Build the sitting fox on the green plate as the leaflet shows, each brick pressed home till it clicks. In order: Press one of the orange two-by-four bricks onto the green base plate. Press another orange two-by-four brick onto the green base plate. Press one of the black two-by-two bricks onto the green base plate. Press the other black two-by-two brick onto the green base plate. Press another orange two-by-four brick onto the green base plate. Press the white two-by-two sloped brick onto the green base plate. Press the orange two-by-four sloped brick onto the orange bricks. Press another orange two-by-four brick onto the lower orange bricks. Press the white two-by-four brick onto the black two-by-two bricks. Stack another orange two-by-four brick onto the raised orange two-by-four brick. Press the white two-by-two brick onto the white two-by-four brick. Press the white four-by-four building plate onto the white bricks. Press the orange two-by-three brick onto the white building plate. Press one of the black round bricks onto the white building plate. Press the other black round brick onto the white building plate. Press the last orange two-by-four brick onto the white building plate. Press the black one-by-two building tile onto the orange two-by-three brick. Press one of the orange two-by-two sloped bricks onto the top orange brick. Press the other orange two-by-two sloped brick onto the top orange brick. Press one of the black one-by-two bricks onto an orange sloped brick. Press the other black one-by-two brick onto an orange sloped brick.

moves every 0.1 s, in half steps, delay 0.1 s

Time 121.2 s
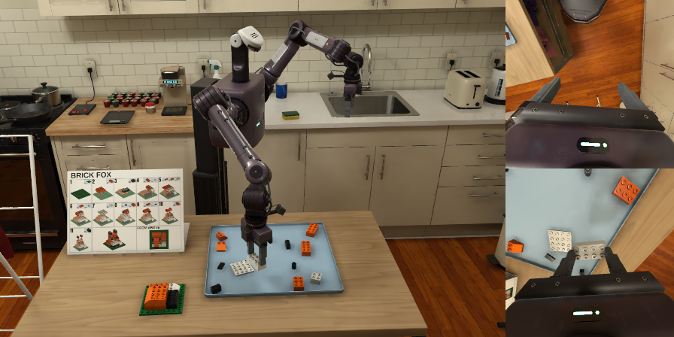C526 R494721542500600500551500414056e461610601 L600661714500600500530500595110e551588775

R400490469498522500500
R400490471500522500500
R400490471500522502500
R400490469500522502500
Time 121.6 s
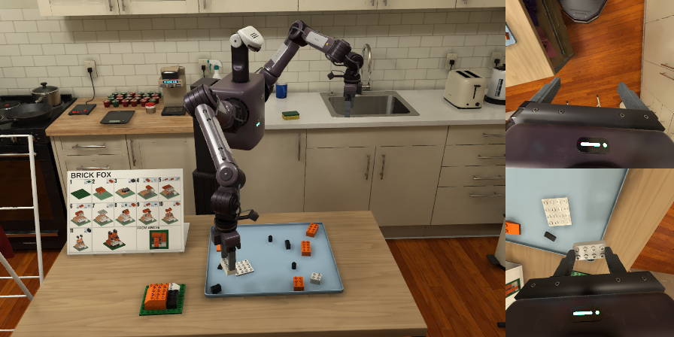C526 R472720535500600500536500407056e455611602 L600661714500600500530500595110e551588775

R400490471500524500500
R402490471498524500500
R404492471498522500500
R410500475500520500500
